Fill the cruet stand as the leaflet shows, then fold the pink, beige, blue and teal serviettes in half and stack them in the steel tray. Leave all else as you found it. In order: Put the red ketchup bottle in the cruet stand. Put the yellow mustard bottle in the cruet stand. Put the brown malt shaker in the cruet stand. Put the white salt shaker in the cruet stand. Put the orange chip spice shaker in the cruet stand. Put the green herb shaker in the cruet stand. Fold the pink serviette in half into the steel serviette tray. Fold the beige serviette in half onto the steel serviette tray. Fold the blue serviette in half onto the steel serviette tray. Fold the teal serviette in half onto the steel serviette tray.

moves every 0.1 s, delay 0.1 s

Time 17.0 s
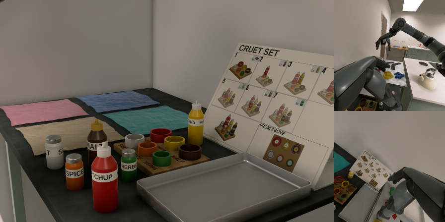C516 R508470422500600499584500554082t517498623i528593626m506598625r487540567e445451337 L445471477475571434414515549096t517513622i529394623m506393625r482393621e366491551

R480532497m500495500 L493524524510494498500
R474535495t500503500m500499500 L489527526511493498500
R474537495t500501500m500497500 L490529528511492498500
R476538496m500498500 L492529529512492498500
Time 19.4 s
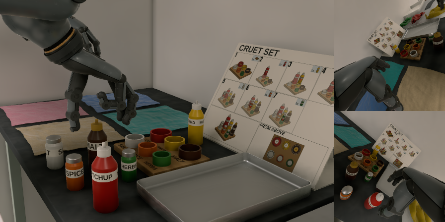C516 R470551416501600501584499554075t517501623i528592625m506593625r487540567e411485324 L432540530501600500400501504096t517513622i529394623m506393625r482393621e319496549

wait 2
R502506501499500500500
R504514502
R505522502
R505527502t500501500i500499500m500499500
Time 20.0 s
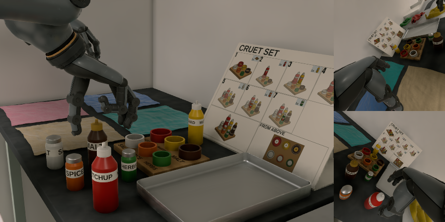C516 R472557416500600500584500554075t517501623i528592625m506593625r487540567e413488325 L432540530501600500400501504096t517513622i529394623m506393625r482393621e319496549

R503531501
R500532500e497517507
R499530500e495517507
R499525500e496514506
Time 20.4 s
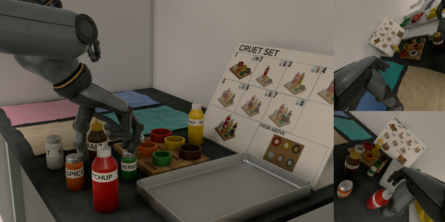C516 R472569417500600500584500554074t517502623i528591625m506592625r487540567e412495328 L432540530501600500400501504096t517513622i529394623m506393625r482393621e319496549

R500518500
R500511500
R500505500
hold
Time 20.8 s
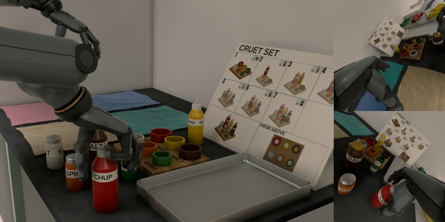C516 R472576417500600500584500554074t517502623i528591625m506592625r487540567e412498329 L432540530501600500400501504096t517513622i529394623m506393625r482393621e319496549

hold
hold
Rt500506500i500495500m500495500
hold
Rt500506500i500495500m500495500
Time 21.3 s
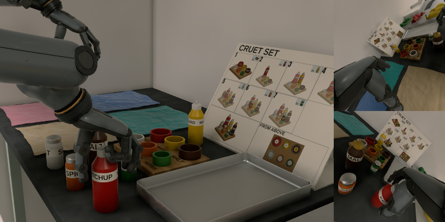C516 R472576417501600500584500554066t517506623i527588625m506588625r487540567e412498329 L432540530501600500400501504096t517513622i529394623m506393625r482393621e319496549

Rt500505500i500495500m500495500
Rt500505500i500495500m500495500
Rt500505500i500495500m500495500
Rt499504500i500495500m500495500
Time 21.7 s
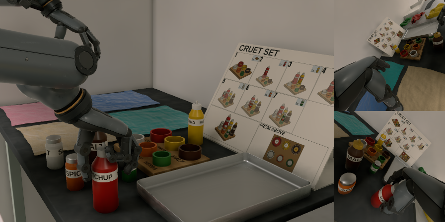C516 R472576417501600500584500554056t517511623i527583625m506583625r487540567e412498329 L432540530501600500400501504096t517513622i529394623m506393625r482393621e319496549

Rt499504500i500495500m500495500
Rt500499500i500495500m500495500
Rt500498500i500495500m500495500
Ri500495500m500495500
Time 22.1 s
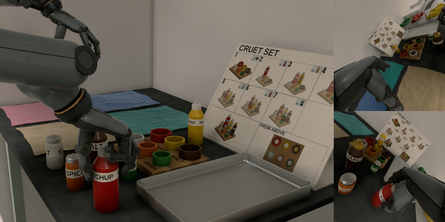C516 R472576417501600500584500554048t517513623i526577625m506577625r487540567e412498329 L432540530501600500400501504096t517513622i529394623m506393625r482393621e319496549

Ri500495500m500495500
Ri500495500m500495500
Ri500501500m500495500
Ri500502500m500495500
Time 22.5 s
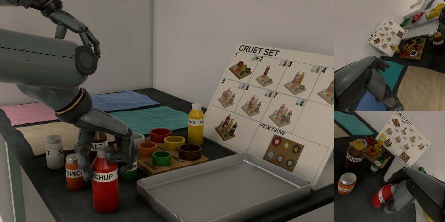C516 R472576417501600500584500554044t517510623i526572625m506571625r487540567e412498329 L432540530501600500400501504096t517513622i529394623m506393625r482393621e319496549

Rt500505500i500498500m500499499
Rt501511499i500494499m500497498r500500498
Rt501516499i499492499m500495498r500500497
Rm500494498r500500497
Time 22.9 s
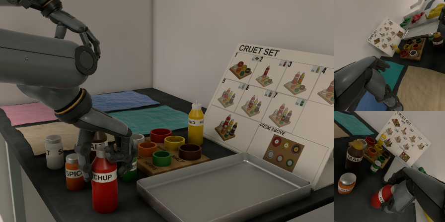C516 R472576417500600500584500554042t517513623i526571625m506570624r487540566e412498329 L432540530501600500400501504096t517513622i529394623m506393625r482393621e319496549

Rt500509499i500495499m500495498r500500497
Rm500495499r500500497
Rr500500497
Rr500500497
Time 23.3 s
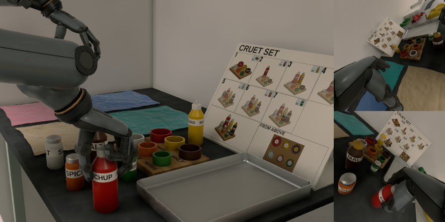C516 R472576417500600500584500554041t516513623i526571625m506570624r487540562e412498329 L432540530501600500400501504096t517513622i529394623m506393625r482393621e319496549

R500496500
R500490500i500496499r500501497
R500481500500501501500
R500473500
